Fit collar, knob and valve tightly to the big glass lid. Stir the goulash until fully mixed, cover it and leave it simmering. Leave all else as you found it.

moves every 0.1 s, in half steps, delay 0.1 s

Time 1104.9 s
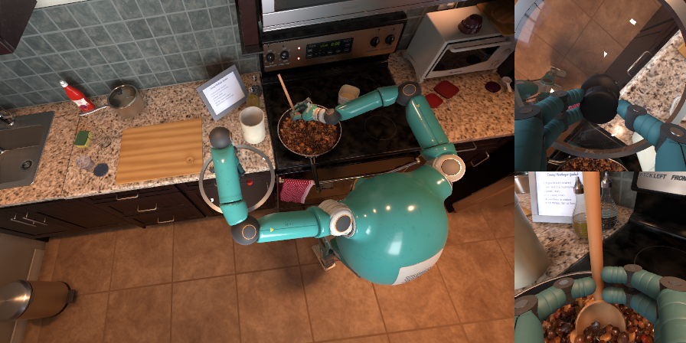C564 R527758454432545558565500576005t500487630i512509631m488509630e634704426 L457722356500600500431500573033t500525645i512476646m488475646e474698291

R573468424497492499500
R556442426497492499500
R563432427499492498500
R580444432499492498500e576450481
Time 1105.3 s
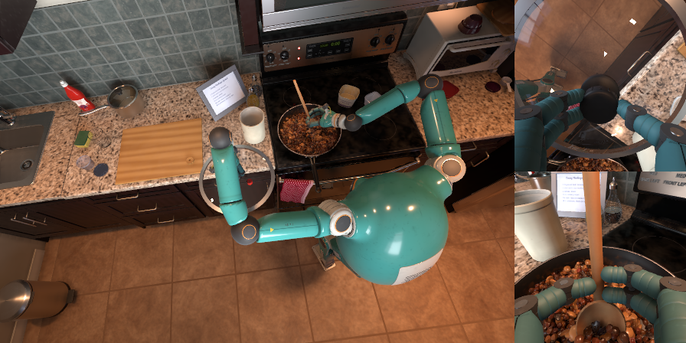C564 R542749438428545553560501580005t500487630i512509631m488509630e650697426 L457722356500600500431500573033t500525645i512476646m488475646e474698291

R587484446500492500500e579478487 Le498502501
R578524464500492500500e566512497
R532554479499494498500e519536515
R473550491500492500500e464538518
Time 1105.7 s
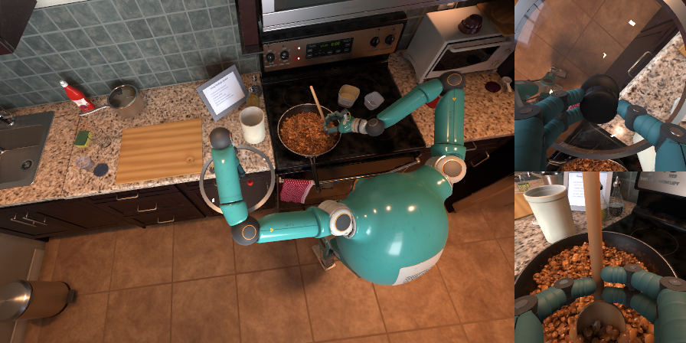C564 R559748427426545549555500583005t500487630i512509631m488509630e667693424 L458722356500600499431501573033t500525645i512476646m488475646e474698291

R421540509500492500500e428530517
R390520527500492500500e410518508
R378506538500492500500e405512499
R378500538500492500500e406510492
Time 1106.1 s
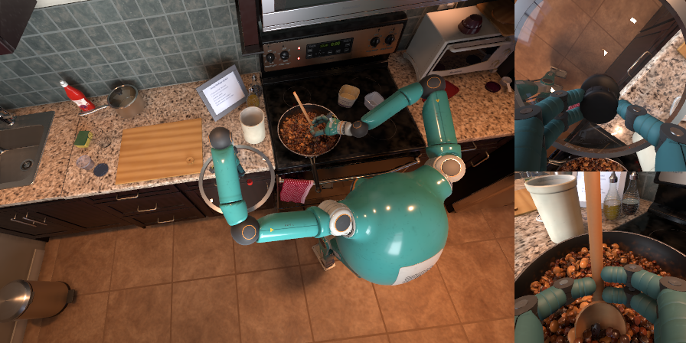C564 R541756430423546545550500586005t500487630i512509631m488509630e654699427 L457722356500600500431500573033t500525645i512476646m488475646e474698291

R380496533501492502500e405510486
R382492529501492502500e408506478
R396476529500492500500
R412460530500494500500
